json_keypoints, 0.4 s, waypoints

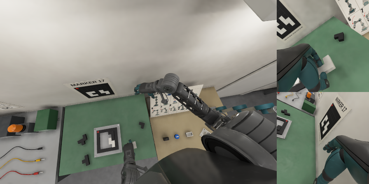R 361 -188 226, -1 0 -100, 76 65 0, 96, tips 15 -12 123, 21 106 124, 4 106 125, -13 107 122. L 144 68 45, 0 0 -100, -94 34 0, 8, tips 18 -30 106, 18 -63 108, 6 -44 64, -10 -42 57. Base. Head -34 69. Camera 206 -32 840, 30 -20 -93, -56 -83 0
{"right": {"points": [361.6, -188.5, 346.4, 316.8, -225.9, 226.6, 405.2, -150.8, 226.3], "thumb": [15.0, -12.0, 123.1], "index": [21.1, 105.6, 124.2], "middle": [4.0, 106.3, 125.3], "ring": [-12.5, 106.7, 121.6]}, "left": {"points": [143.5, 68.5, 165.0, 130.5, 73.2, 44.9, 156.8, 63.7, 45.0], "thumb": [17.6, -30.5, 106.3], "index": [17.9, -62.6, 108.5], "middle": [6.4, -44.5, 63.9], "ring": [-9.9, -42.3, 56.8]}, "base": [0.0, 0.0, 0.000], "head": [-0.600, 1.201]}

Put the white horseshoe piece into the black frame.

{"right": {"points": [362.1, -187.8, 346.3, 317.3, -225.1, 226.5, 405.8, -150.1, 226.2]}, "left": {"points": [190.2, 123.5, 166.6, 183.3, 130.1, 46.5, 195.9, 114.6, 46.6], "thumb": [17.6, -33.9, 104.2], "index": [18.3, -58.0, 106.6], "middle": [6.4, -44.5, 63.8], "ring": [-9.9, -41.5, 57.3]}}
